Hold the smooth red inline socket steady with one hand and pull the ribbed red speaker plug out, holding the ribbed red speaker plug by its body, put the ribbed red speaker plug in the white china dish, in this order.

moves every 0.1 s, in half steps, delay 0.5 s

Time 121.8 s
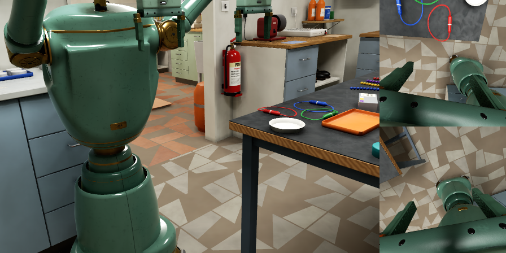C519 R480525483500600500415500448110e412477456 L550526532500600500414500449110e528473601

hold
R500506500 L500504500e506510500
R501520499e503518494 L500520497e513530499
R503536497501500501500e506532489 L502538496e521556499
R502548496e506542483 L503550497e520566500
R499550499e506544480 L506554494503500500500e523566495
R499546501e506542483 L506554492504500502500e522556485
R499538501e506538486 L506550489506500503500e516546479
R499538501e507540485 L507556487506500503500e513542476
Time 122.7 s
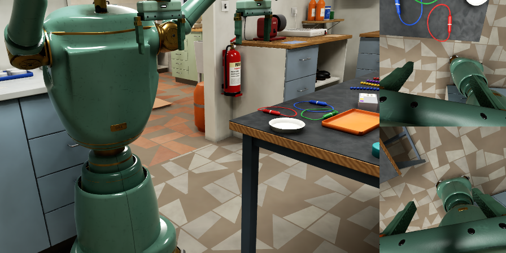C519 R480528483500600500415500448110e413479455 L550529532500600500414500449110e529476601

R497536503e507540485 L509556486506500503500e513542476
R497530503e506534489 L506546489504500504500e510540479
R497514506499500499500e503522494 L503524494e502528487
Re500506500 Le499510496
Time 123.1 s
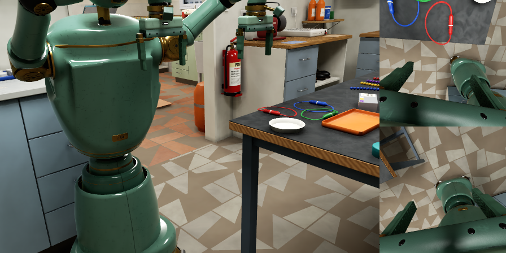C519 R480539482500600501414500448110e414488452 L552541530499600502414500449110e534489600

hold
hold
hold
R501502499501500499500 L502504496500498500500
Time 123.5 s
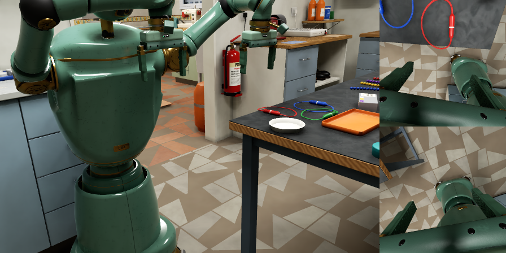C519 R480546482500600501415500448110e416496449 L554552527496600505414500449110e537498595

R511504503503498492500 L507508485499494499500
R525510506505494482500 L516516468497488497500
R544518505509490472500 L529528447497482497500
R558524508514486462460 L538538430496478496460
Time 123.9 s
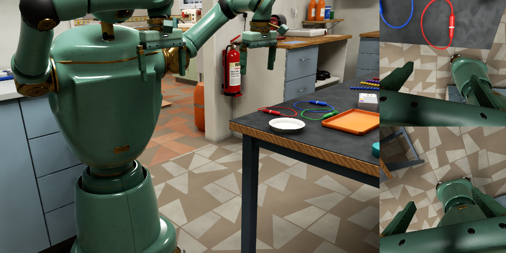C519 R480545483501600500414500448110e416496449 L554552528497600505414500449110e537499595

R565526510515486455460 L537552429494476494460
R569526511515484452460 L531560440494478494460
R569524514517484451468 L521558464496488496468e525522468
R569524514517484451500 L510548485
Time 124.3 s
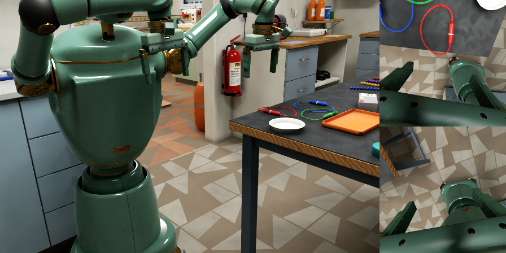C519 R484547484510600503416509446110e416498447 L556555523497600504418500443110e538499591

R569522514517484451500 L502528496496498498500
R568522516517484451500
R566520514518484449500
R566520514517486451500
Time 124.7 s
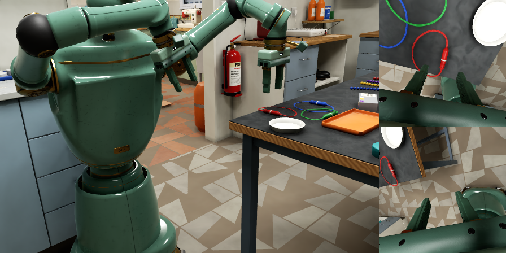C519 R498553486539591516431540440038e416510439 L563566509499600502428501431042e543499578

R569524520514488456500
R569528526511490465500
R557526525508492479500
R541520519
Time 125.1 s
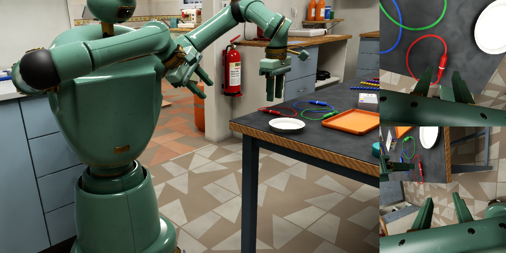C519 R512557489564569532457568440038e417528432 L564571508500600500429500430038e546502577

R520510512500500497500
hold
hold
R500500500
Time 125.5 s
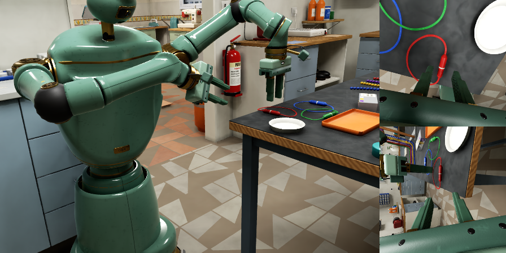C519 R527562493577546544483582445038e421548433 L564571508500600500429500430038e546502577

L500502500
L500516500
L500530500
L501542499500502500500
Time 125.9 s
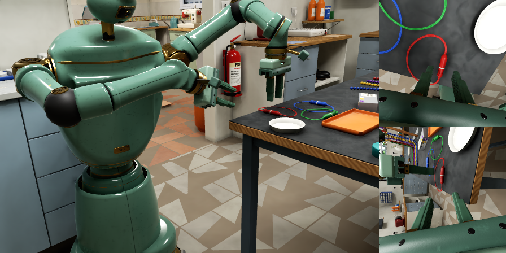C519 R530564495578544545485582445038e425551436 L564571508500600500428500430038e546502577

L501548499
L500542500
L499530501
L499516501
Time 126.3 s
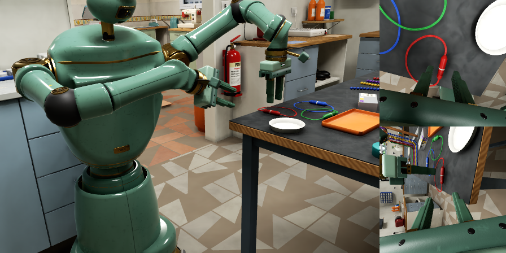C519 R530564495578544545485582445038e425551436 L564573508500600500428500430038e546503576

hold
hold
L499498501500500500463
hold
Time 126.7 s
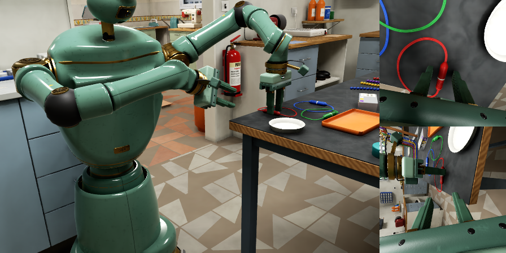C519 R531565495578544545485582445038e425551436 L565583507500600500428500431038e549506575

hold
hold
hold
hold
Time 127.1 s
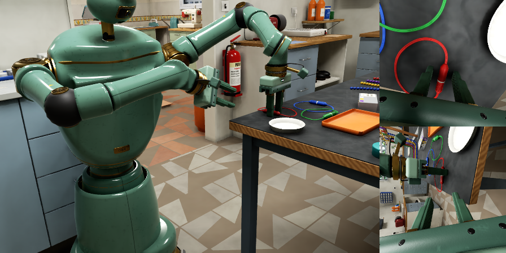C519 R531564495578544545485582445038e425551436 L565584508500600500428500431038e549507575

L497496500
L496484498499496501500
L494472497497492503500
L490476496496484504500
L482486493493478504500
L480490491493476504500
L480490491493474504500
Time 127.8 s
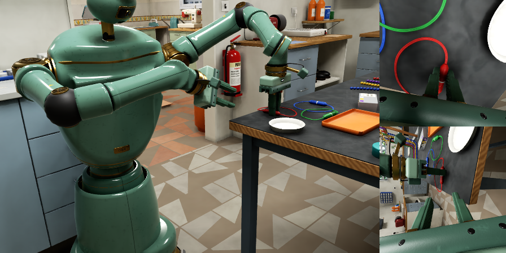C519 R531564495578544545485582445038e425551436 L565584508500600500428500431014e549507575

L480490491491474505500e496498510
R500500503501500499500 L479490490491474505500e497500511
R508504506504502496500 L480492491491474505500
R515508510509504495500 L480492491493474504500
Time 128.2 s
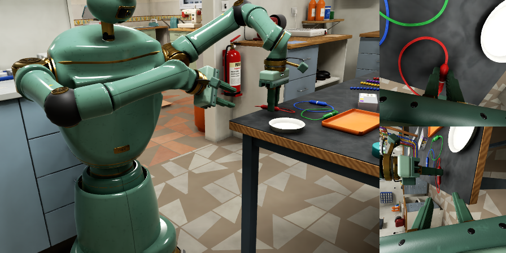C519 R531564495578544545485582445038e425551436 L562580506498600497436496423014e548505576

R524514513513504493500 L480490491493476504500
R529518513516504493500 L480490491493476504500
R527516513513504493500 L485492493493480504500
R518510510510504493500 L490494496496486504500
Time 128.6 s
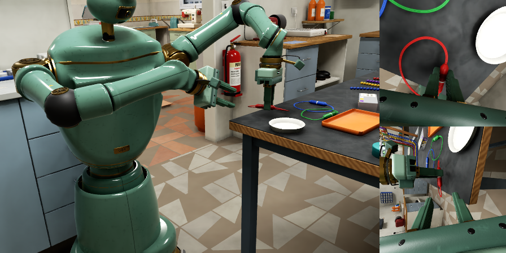C519 R531565495578544545485583445038e425552436 L558578504495599491452490413014e547504578

R508504506 L494496497
hold
L499498501499500499500
hold
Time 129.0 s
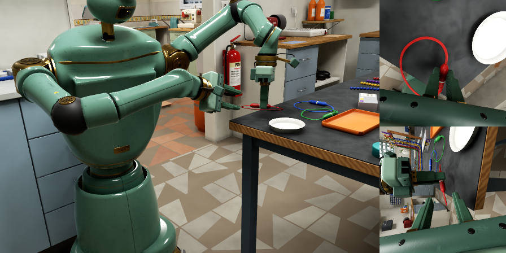C519 R536568497581536547488588453038e427559439 L554576502495599484469484406014e545502579

hold
hold
hold
hold
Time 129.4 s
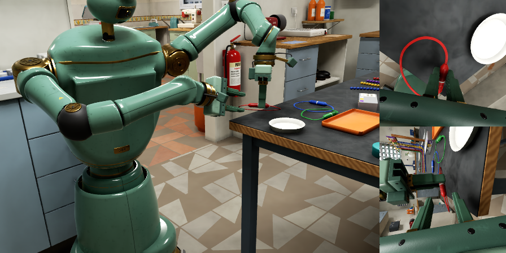C519 R538569499582532547489590458038e428562441 L553576501494598482476481405014e545501580

R499498501
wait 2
R513502507501500501500
R525508515501498501500
R533512521
R536514521500498500500
R532512519
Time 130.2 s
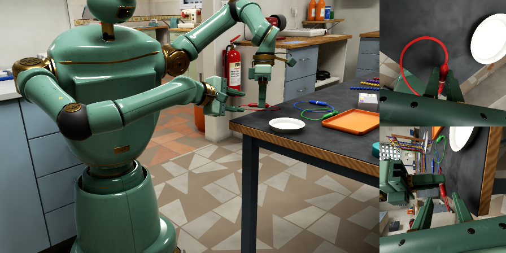C519 R538569499582532547489590458038e428562441 L553576501495598482476481405014e544501580

R524510516
R513504510
hold
hold
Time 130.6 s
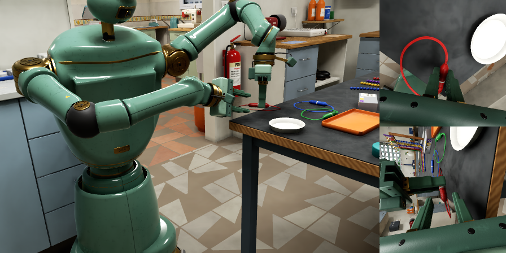C519 R544571502582532548489590458038e432562445 L553576501495598482476481405014e544501580

hold
hold
R500498500500500500462
hold
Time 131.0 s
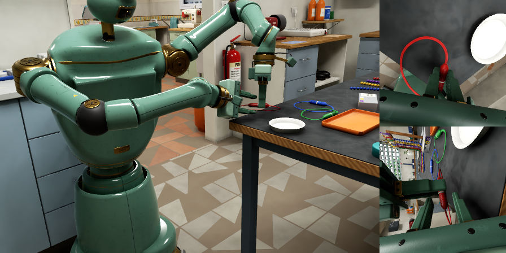C519 R548573505581532548489590458038e437563450 L553576501495598482476481405014e544501580

hold
R499498501
hold
hold
R494498503
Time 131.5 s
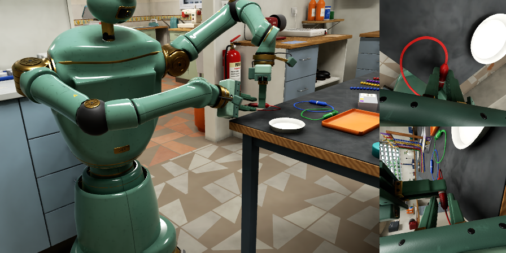C519 R548573504581532548489590458014e437563450 L553575501495598482476481405014e544501580

R489498503
R483498505 L500500500
R477498508
R474498508
R477498505
R484498504
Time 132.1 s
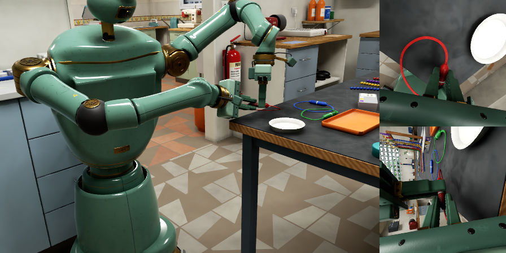C519 R548573504581532548489590458013e437563450 L553575501494598482476481405014e544501580

hold
hold
hold
L517506500507500499500
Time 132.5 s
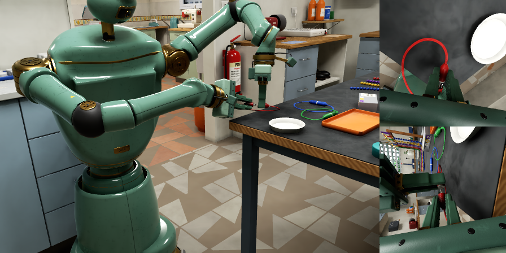C519 R544573505582532548489590458013e434564447 L553576501495598482476481405014e544501580

L537512501513502496500
R500500500 L555520500521502493500
L562524501523504492500
L550528500519504493500
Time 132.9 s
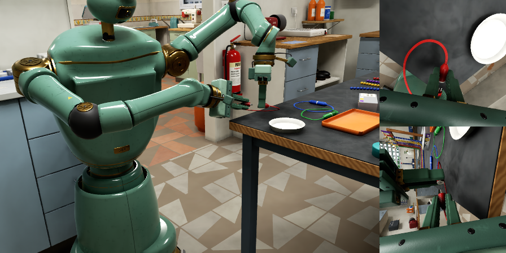C519 R542573506581532548489590458013e433564446 L553576501495598482476481405014e544501580

L528530501510502496500
L510518502504500496500
L501504501500500497512
hold
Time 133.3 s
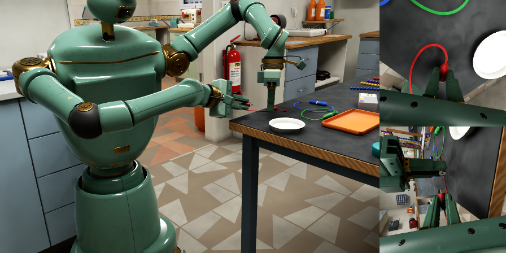C519 R542573506581532548489590458013e433564446 L562579501497600493474493404014e545500573

hold
hold
R500498500 L499496501
R503492497494500500500 L499482501
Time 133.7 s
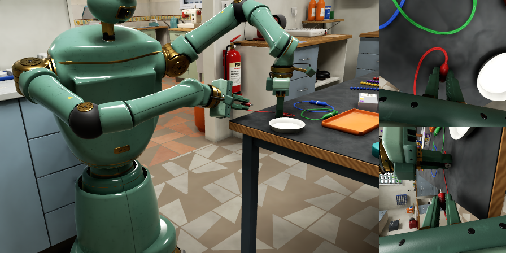C519 R542573506581532548489590458013e433564447 L567584501500600500473500404015e547501565

R509488492486500497500 L500464503
R516490479478498494500 L503442511e491490522
R523496469469498494500 L507432524e496500540
R528500465465498492500 L514440550e497508558
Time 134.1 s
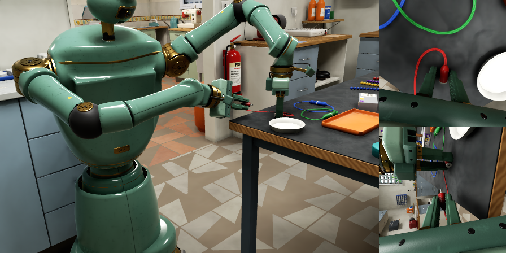C519 R542573506581532548489590458013e433564447 L567584501500600500473500404026e547501565

R529500464462498492500 L522452573
R528500462462498492500 L524462580
R529500461462498492500 L521468574
R529500461463498491500 L516474560
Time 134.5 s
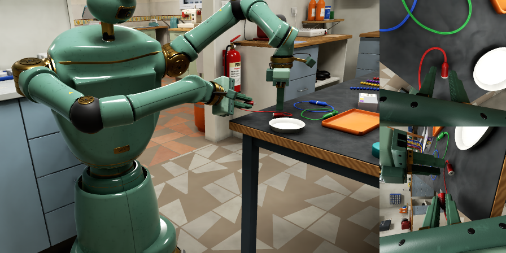C519 R545571502582535545492585448013e435560446 L568575503500600500472500404026e545499568

R529498461463500491500 L512482544
R528498462463500491500 L507490524
R529498461462498492500
R529498461462498492500
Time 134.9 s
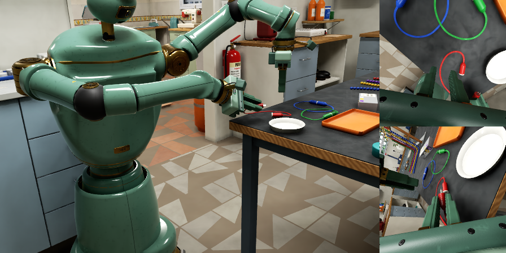C519 R551572495584542536498568426013e438552448 L572565517500600499472499404026e544501582

R529498461463498491500
R528498465465498492500
R526496467466500494500
R520498472472500494500
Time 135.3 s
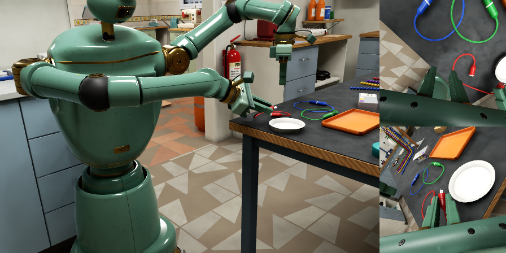C519 R558572486586544525503545411013e441547451 L575562524500600499472499404026e542503589

R515498481480500494500
R506498489
R503498497497500500500
R500498500
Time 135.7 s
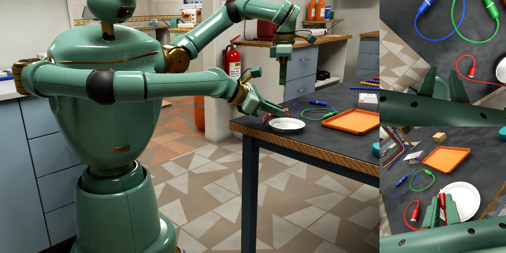C519 R564572479588544515506520402013e444544456 L575562524500600500472500404026e542503589

hold
hold
hold
R499498501 L499498501
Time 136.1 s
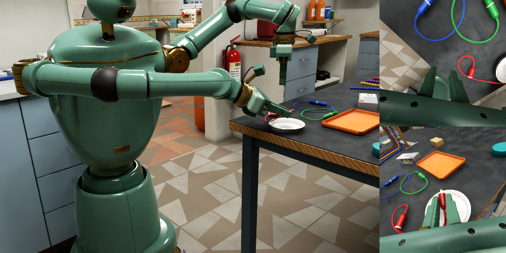C519 R567572475590543509507507401013e446543459 L575562524500600500472500404026e542503589

L497496503
hold
L499498501
hold
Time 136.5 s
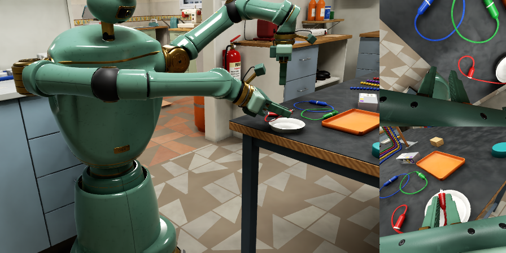C519 R567572475590543509507507401013e446543460 L575562524500600500472500404026e542503589

hold
hold
hold
hold
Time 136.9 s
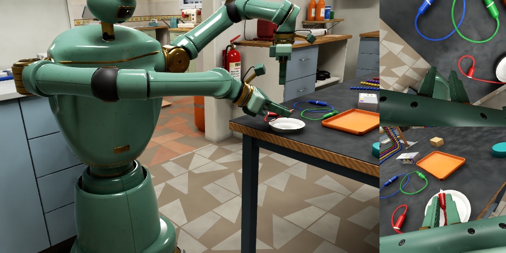C519 R567572475590543509507507401013e446543460 L574562525500600500472500404026e542503589

hold
hold
hold
hold
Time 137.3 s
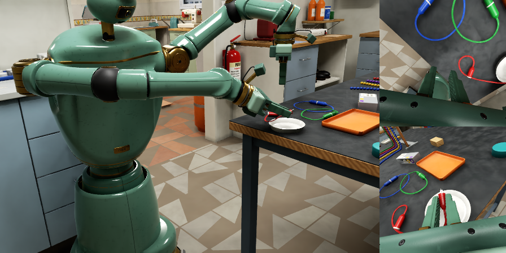C519 R567572475590543509507507401013e446543460 L575562525500600500472500404026e542503589

hold
hold
hold
hold
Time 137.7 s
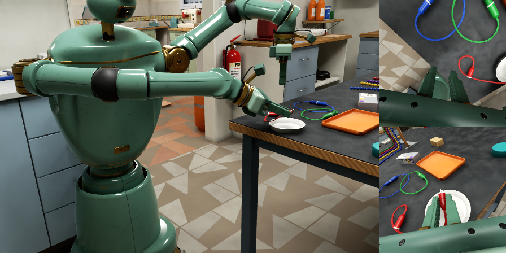C519 R567572475590543509507507401013e446543460 L575562525500600500472500404026e542503589

R499514501
R499530501
R497534500e499530499
R497528500e499532499
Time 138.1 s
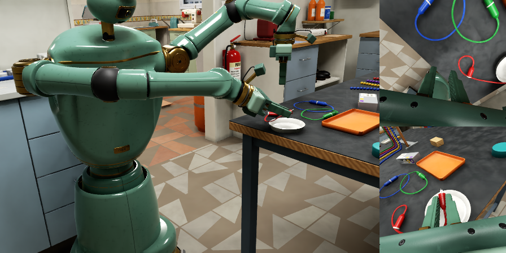C519 R567572475590543509507507401013e446543460 L575562525500600500472500404026e542503589

R500516500
R500506500499500499513
hold
hold
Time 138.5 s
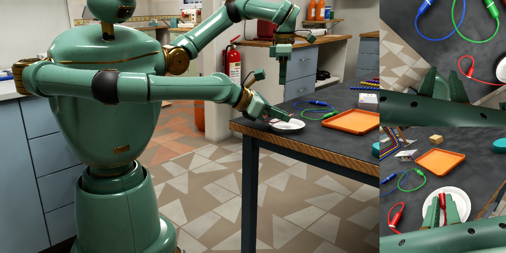C519 R567576475590543509507507401013e446545460 L575562525500600500472500404026e542503589

hold
R499496501
R489482500
R476466498
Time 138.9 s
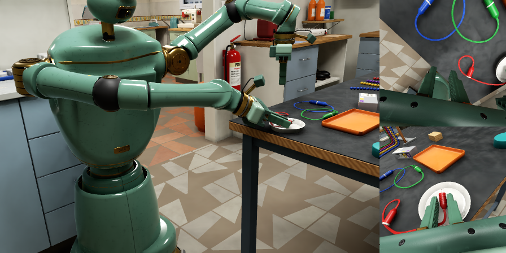C519 R567579475590543509507507400026e446550460 L575562525500600500472500404026e542503589

R463448496
R455432496
R451424495
R452424496
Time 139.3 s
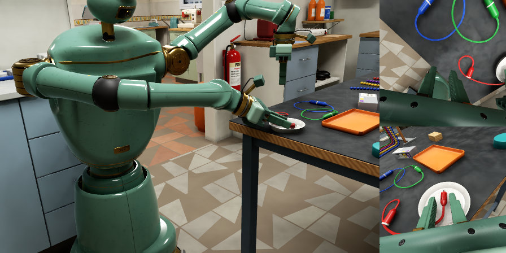C519 R567579475590543509507507400026e446549460 L575562525500600500472500404026e542503589

R462438498
R472456499
R486478500
R494492500
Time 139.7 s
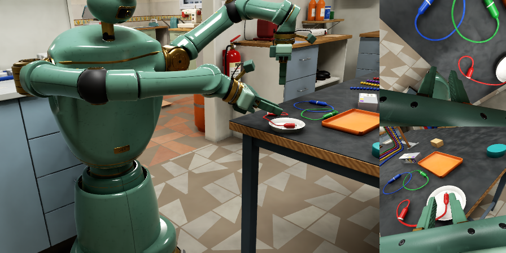C519 R559567474590543509507507400026e440542451 L575562525500600500472500404026e542503589

hold
hold
hold
hold
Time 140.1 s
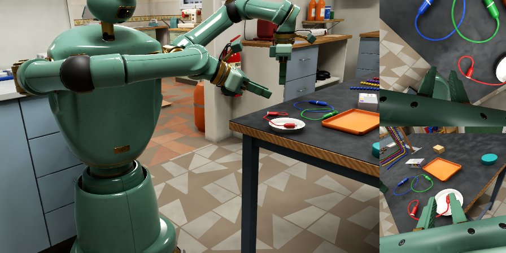C519 R551556473590543509507507400026e434533444 L575562525500600500472500404026e542503589

hold
R499498501
hold
hold
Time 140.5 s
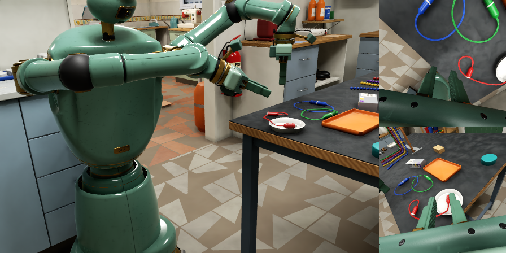C519 R551555473590543509507507400026e433533444 L575562525500600500472500404026e542503589

hold
hold
hold
hold
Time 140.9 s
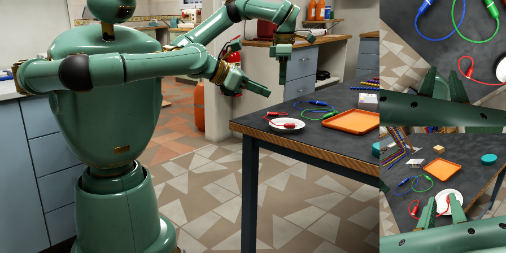C519 R551555473590543509507507400026e433533444 L575562525500600500472500404026e542503589

hold
hold
hold
hold
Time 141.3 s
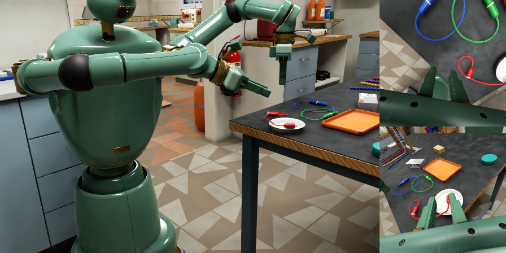C519 R551555473590543509507507400026e433533444 L575562525500600500472500404026e542503589

hold
hold
hold
hold
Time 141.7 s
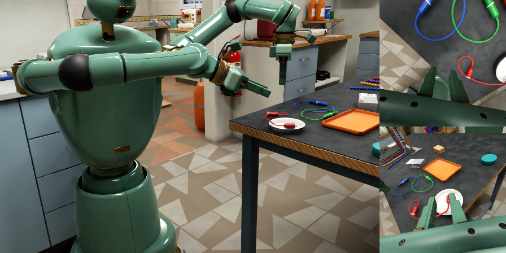C519 R551555473590543509507507400026e433533444 L575562525500600500472500404026e542503589

done
